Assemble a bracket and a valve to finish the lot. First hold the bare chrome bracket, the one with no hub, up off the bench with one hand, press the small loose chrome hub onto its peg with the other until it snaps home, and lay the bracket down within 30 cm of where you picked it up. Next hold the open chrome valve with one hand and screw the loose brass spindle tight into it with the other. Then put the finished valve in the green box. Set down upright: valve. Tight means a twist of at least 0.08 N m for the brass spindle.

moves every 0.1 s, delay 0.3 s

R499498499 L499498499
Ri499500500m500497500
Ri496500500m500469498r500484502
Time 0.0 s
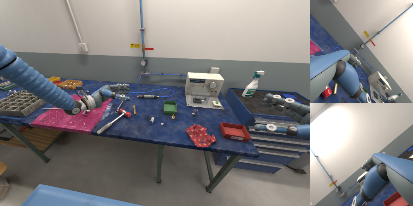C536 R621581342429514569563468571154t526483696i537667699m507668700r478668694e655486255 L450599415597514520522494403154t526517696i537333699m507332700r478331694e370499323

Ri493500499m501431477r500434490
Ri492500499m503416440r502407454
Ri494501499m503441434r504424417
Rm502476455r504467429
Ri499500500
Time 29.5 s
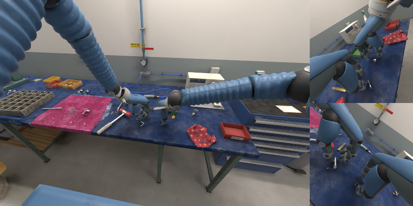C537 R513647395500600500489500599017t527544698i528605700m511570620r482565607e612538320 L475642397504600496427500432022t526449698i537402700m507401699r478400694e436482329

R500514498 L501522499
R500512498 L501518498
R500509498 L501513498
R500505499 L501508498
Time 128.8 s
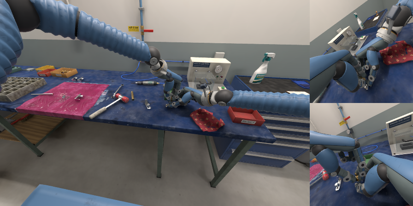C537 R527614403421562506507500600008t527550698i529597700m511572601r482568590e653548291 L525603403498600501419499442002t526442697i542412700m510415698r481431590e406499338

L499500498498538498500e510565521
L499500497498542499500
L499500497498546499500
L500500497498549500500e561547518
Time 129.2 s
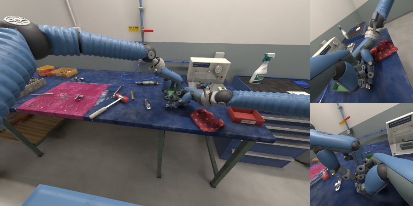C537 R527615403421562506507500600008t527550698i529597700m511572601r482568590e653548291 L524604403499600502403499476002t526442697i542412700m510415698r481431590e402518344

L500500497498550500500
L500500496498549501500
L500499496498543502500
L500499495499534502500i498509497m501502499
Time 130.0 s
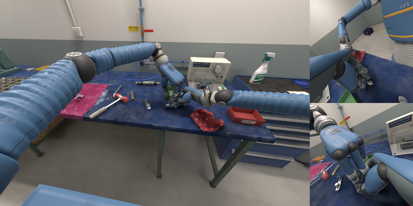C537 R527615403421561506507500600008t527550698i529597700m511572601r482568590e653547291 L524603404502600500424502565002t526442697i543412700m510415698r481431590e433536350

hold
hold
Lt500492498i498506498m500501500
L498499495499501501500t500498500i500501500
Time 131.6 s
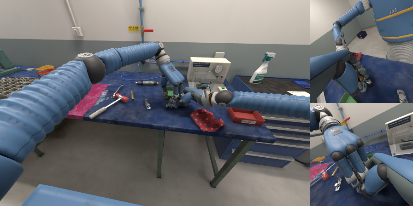C537 R528614403421561507508499600008t526550698i529597700m511572601r482568590e654550289 L523604404500600499427501569032t526454698i542397700m511396699r481435605e436536350

L502491495501499500500m501493502
L502488495501493500500m501494502
L501487496501486501500m501495501e483497500
L501489496500480501500m500497501
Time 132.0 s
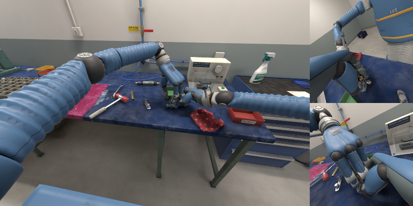C537 R528614403421560507508499600008t526550698i529597700m511572601r482568590e654550289 L524603403500600499427501569032t526453698i542397700m512393700r482436606e436536350

L500492497500474500500m499499500
L500496498500464500500m499501500
L499498499500455499500m499502500
L499497498500450498500m499503500e441469489
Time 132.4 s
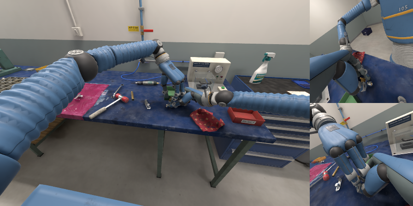C537 R527614403420560506507500600008t526550698i529597700m511572601r482568590e653548290 L524600403499600500417499555033t526453698i542397700m512391701r482436607e427533350

L498496498500450497500m499505499
L498496498500452497500m500504499
Rt502519495 L498497498500455497500
L498498498501459498500m500501500
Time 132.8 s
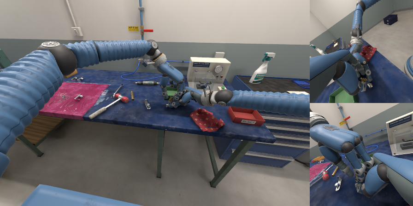C537 R527615403421561505507500600008t526550698i529597700m511572601r482568590e653547291 L525601403497600500400497508032t526453698i542397700m511394700r482436607e409524347

L498498499501461498500
L497497501501462499500m499500500
L497498502501463499500e540433472
L498498501501464500500m499497501
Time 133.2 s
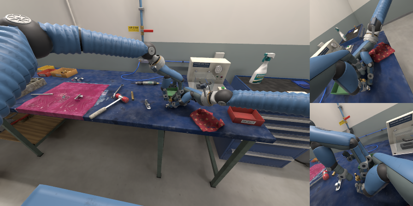C537 R527615403421561504507501600007t526551698i529597700m511572601r482568590e652545292 L525601402499600499407499463029t526453698i542397700m512399699r482436607e404505340

L498498500501464501500
L498498499501464502500m500497501e584439458
L497497499501463502500m500499500e585452459
L497497500501463502500
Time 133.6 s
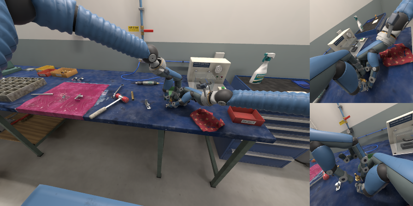C537 R527615403421561505507501600007t526551698i529597700m511572601r482568590e653546291 L525601403502600499429500430030t526453698i542397700m511397700r482436607e417482330

L497497500501459502500m500501500
L497498500501453502500
L498498500501447503500e590500467
L498497500501441503500
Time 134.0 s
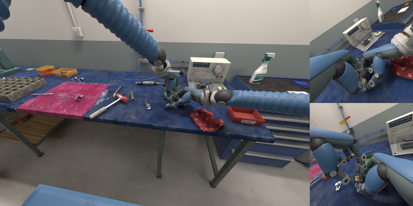C537 R527615403421561505507500600007t526551698i529597700m511572601r482568590e652547291 L524601403502600498462499407031t526453698i542397700m511396700r482436607e442467316

L499498500501438503500e576527488
L499499498501437503500
L500500497500436502500
L501500495500436502500e554559521
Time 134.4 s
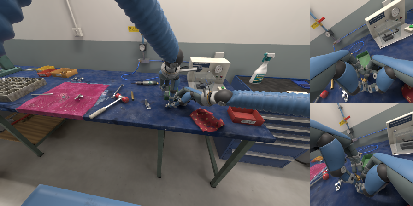C537 R527615404421561505507500600007t526551698i529597700m511572601r482568590e652547292 L523600404502600500522499402030t526453698i542397700m511397700r482436607e467467305

L502500494499438502500e538568536
L501500494499442501500e524574547
L500501495498446501500e516580549
L499504495498455500500e510576544
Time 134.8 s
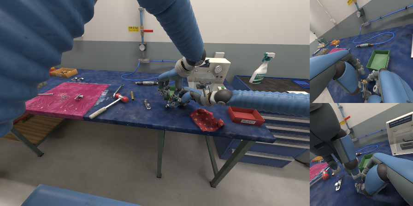C537 R526615404421562505507500600008t527551698i529597700m511572601r482568590e652547292 L523600405501600502580500439030t526453698i542397700m511397700r482436607e483480308

L499507495498465500500e508570537
L499510495498472500500e506566530
L498511495499477500500e506560525
L498508496499484499500
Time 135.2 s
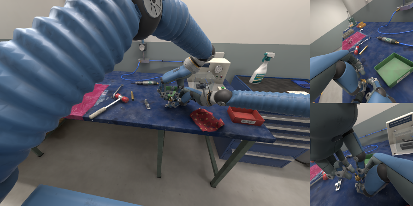C537 R526615403421562506507500600008t527551698i529597700m511572601r482568590e652547291 L524600404500600502599500489030t526453698i542397700m511397700r482436607e487499320

L498505496499491499500
hold
L498500496
hold
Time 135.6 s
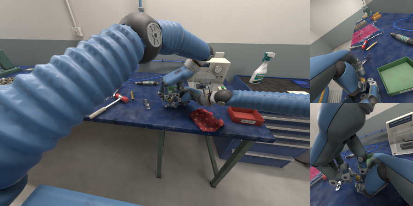C537 R526615403421561505507500600008t527551698i529597700m511572601r482568590e652547291 L524603404500600501600500510030t526453698i542397700m511397700r482436607e488511325

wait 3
Lt500496500i500506500m500506500
hold
Lt500496500i500506499m500506499
Lt500496500i500506499m500506499
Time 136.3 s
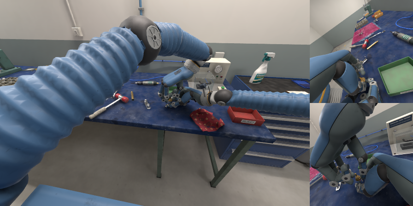C537 R526615403421562505507500600008t527551698i529597700m511572601r482568590e652547291 L524604403500600500599500510030t526453698i542397700m511397700r482436607e487511326

Lt500496500i500505500
Lt500496500m500504500
Lt500501500i500504500m500504500
Li500505500m500504500
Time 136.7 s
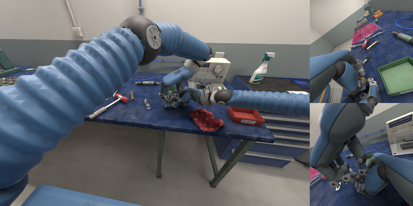C537 R526615403421562505507500600008t527551698i529597700m511572601r482568590e652547291 L524604403500600500599500510016t527447698i542406699m511406699r482436607e487511326

Li500505500m500504500
Lt500499500i500501500m500499500
L498499498500500500500t500493499i499502499m500501499r500500498
Lt501487497i498504498m500504498r500500495
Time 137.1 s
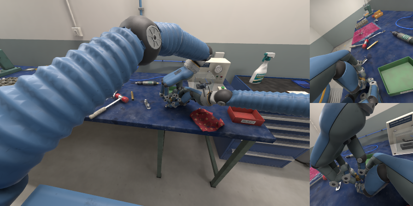C537 R526615403421562505507500600008t527551698i529597700m511572601r482568590e652547291 L524604403500600500599500510011t527448698i542411700m511411699r482436607e487511326

Lt501489497
Lt501489497i499506498m500506498r500500495
L498499499r500500495
Lm500507497r500499495
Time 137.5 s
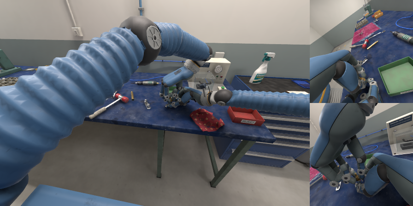C537 R526615403421562505507500600008t527551698i529597700m511572601r482568590e652547291 L524604403500600500599500510008t527445698i541412699m511410699r482435603e488511326

Lt501487496i499506498r500499496
Lt501485496m499508496r500499496
Li499506498m499509496r500499496
Lr500499496
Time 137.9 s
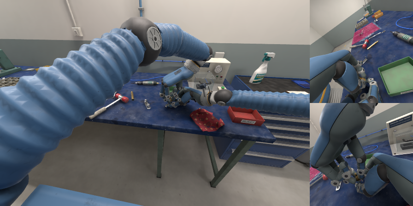C537 R526615403421562505507500600008t527551698i529597700m511572601r482568590e652547291 L524604403500600500599500510007t527445698i542413699m511411700r482435597e488512326

Lr500498497
hold
hold
L498499498500508499500
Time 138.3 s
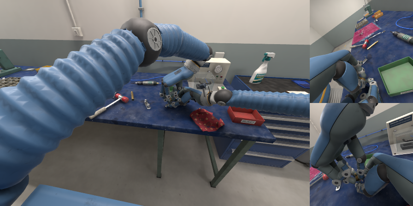C537 R526615403421562505507500600007t527551698i529597700m511572601r482568590e652547291 L524604403499600500599501510006t526444698i542413699m511410700r481433592e488512326

L498499499500518500500e490485499
L498499499500531500500e479468499
L498499499501540500500e466461502
L499499499500547499500
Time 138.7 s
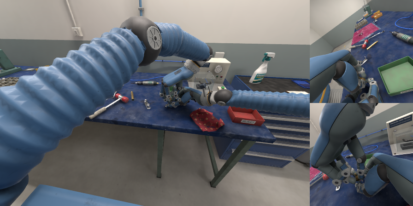C537 R526615403421561505507500600008t527551698i529597700m511572601r482568590e652547291 L524604403500600500600500504006t526444698i542413699m511411699r481432591e487509325

L500499499500552499500e456454497
L500499499500555499500
L500499500500556499500e450460497
L500499499500557499500m501504498r500499499
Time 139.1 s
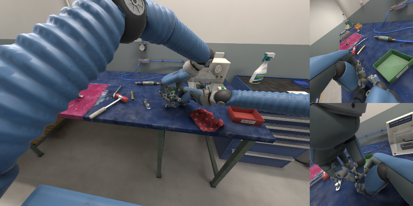C537 R526615404421562505507500600007t527551698i529597700m511572601r482568590e652547292 L524604403499600500591501458005t527443698i543412699m510414699r481432591e476493324

L500499499500557499500
L500499498500557498500m501500499
L500499498500556498500t500486496i497510497m500501500
L500499498499556498500e432498515
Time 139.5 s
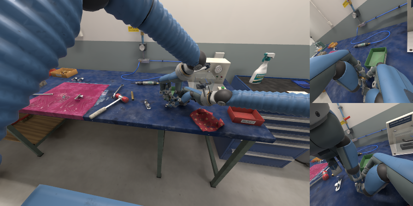C537 R527615404421562506507500600007t528552698i529598700m511572601r482568590e652547292 L524604404499600500550501413002t528442697i543411700m510418697r481431590e460480322

L500500498499556498500
L500500498499552498500e430520525
L499500498500546498500
L499500497500540497500
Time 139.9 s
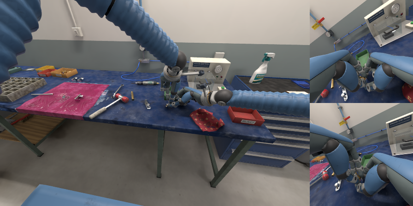C537 R527614404421562506507500600007t527552698i529598700m511572601r482568590e653547291 L524604404498600500490500400002t528441697i543410700m510417697r481431590e440475324

L500500497499536498500e445542528
L500500498499534498500t499486496i497512497
L500500499498533498500
L499501499498532498500
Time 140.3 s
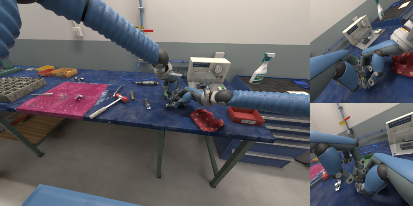C537 R527614403421561506507500600007t527551698i529597700m511572601r482568590e653547291 L524603403498600501445500416002t528441697i543410700m510417697r481431590e422481329

L499501498498532498500
L498501498498532498500
L498501498498533498500e476573525
L498501498498535498500
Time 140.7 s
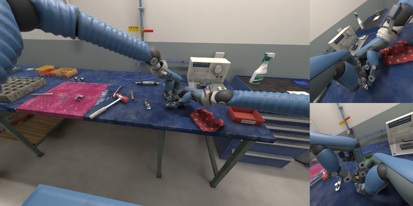C537 R527614403421561506507500600008t526551698i529597700m511572601r482568590e653548291 L525603403498600501419499441001t528442698i543411701m510418698r481431590e408496337

L498501498498537498500
L499501497498539499500
L499501497498543499500t498486495i497512495e531558520
L499501497498547500500
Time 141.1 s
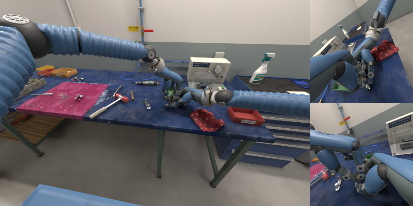C537 R527614403421561506507500600008t526550698i529597700m511572601r482568590e653548291 L524603403499600502403499474001t528441698i543411701m510418698r481431590e402515344

L499501497498550500500
L499500496498551501500
L500500495498548501500m501500501e589529508
L500500495498541502500
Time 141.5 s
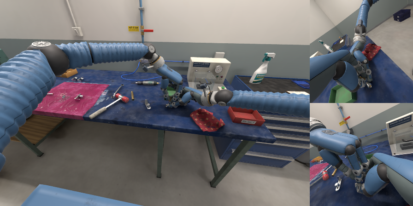C537 R527614403421562506507500600008t527550698i529597700m511572601r482568590e653548291 L524603404500600502403500522002t527442698i543411701m510418698r481431590e410530348

L500500494498530502500
L499500494499518503500
Rt499520494i503483495 Lt496485495i497514495m500497501
hold
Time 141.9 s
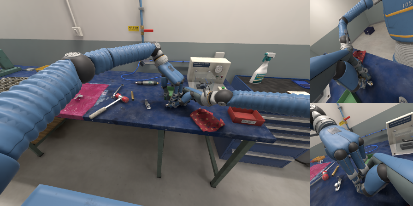C537 R527615403421562506508500600008t528549699i529596699m511572601r482568590e653548290 L524604404502600500423501564001t529442698i543410701m510420698r481431590e431537350

L498500495i496515494m501496501
L498500495499501501500t495485495i496516494
Li497514495
hold
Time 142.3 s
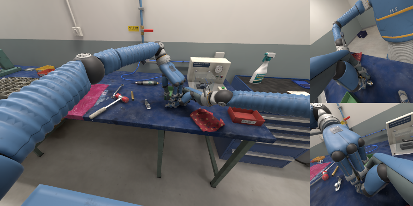C537 R527615403421562506508500600009t528549699i530595699m511572601r482568590e653548290 L524604403501600501428500569001t529442698i543410701m510420697r481431590e436537350

L498500495t497493498i498507498m500498501
Lt501500500i499500500m500501500
Lt500502500i499499500m500498500
Lt500503500i500497500m500496500
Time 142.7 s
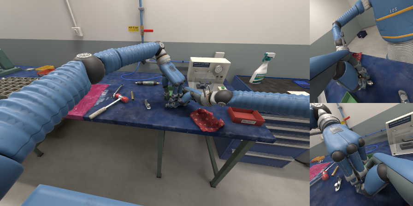C537 R527615403421562506508500600009t528549699i530595699m511572601r482568590e653548290 L524604403501600501428500569002t529442698i543409701m510420697r481431590e436537350

Lt499503500i500496500m500494501
Lt498507500i500489500m500486502r500502504
Lt497513500i499488499m500483502r500502508
Lt497510499m501478502r500502508
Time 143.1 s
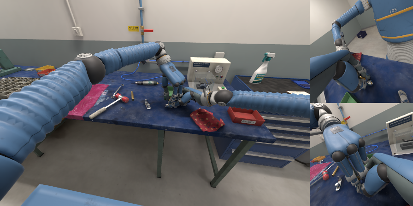C537 R527615403421561506507500600008t527549698i530596700m511572601r482568590e653548291 L524604403500600500428500569008t530446698i543406701m510418696r481431590e436537350

Lt498503500m501476503r500501509
Lt499498500i500496500m502478503r500502508
Lm501481504r500502507
Li500499500m501486503
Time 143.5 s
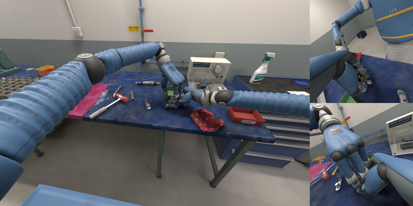C537 R527614403421561506507500600008t526550698i530596700m511572601r482568590e653548290 L523604404500600500428500569033t527457698i542396700m510401697r482434599e436537350

L503495494t500499500m501489502
L502492494i500501500m501492501
L502489494501498501500m501493501
L502485495501491501500m501494501
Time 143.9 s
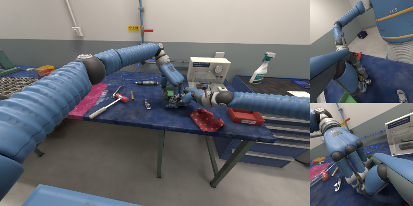C537 R528614403421560507508498600008t526550698i530596700m511572601r482568590e654550289 L523604404500600499427501569036t527455698i542394699m511391700r482436606e436537350

L502486496501483501500i500501500m501496501
L501489497501479500500m500498501
L501494498500471499500m499500501
Rt502519494 L500497498500462499500m499502500e446492497
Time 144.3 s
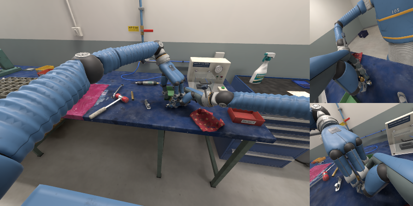C537 R527615403420560506507499600008t526550698i530597700m511572601r482568590e653549290 L524602403499600500423500564036t527454698i541395699m513389700r482436606e432535350

L499499498500454499500m499503500
L498497498500450498500m499505499e442466487
L498496498500450497500m499505499
L498496498500453497500m500504499
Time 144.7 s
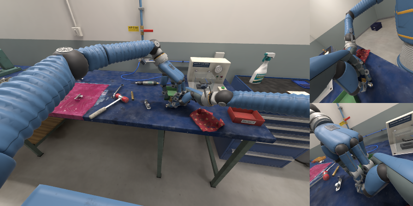C537 R527615403421561505507500600007t526551697i530597700m511572601r482568590e653547291 L524601403498600500405498532035t527454698i541396699m512390701r482436606e416530349

L498497498501457497500
L498498499501460498500
L498498501501461499500m499501499e512442479
Rt503517496 L497498503501462499500
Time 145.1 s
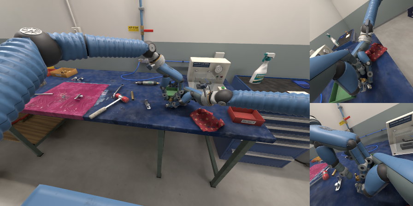C537 R527615403421561505507501600007t526552697i529598700m511572601r482568590e653546291 L525601403498600499402498481033t527454698i541396699m512395700r482436606e404513343

L497498503501463500500
L497499501501464500500m499496502
L498498500501465501500
L498498499501465501500m500496502e580443460
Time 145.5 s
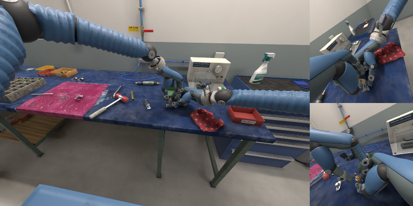C537 R527615403421561504506502600007t526552697i529598700m511572601r482568590e652545292 L525601403501600499418500443031t527454698i541396699m511400698r482436606e409493336

L497497500501465502500
L497497500501464502500m501500500e582468462
L497498500501460502500m500501499
L498498500501455502500
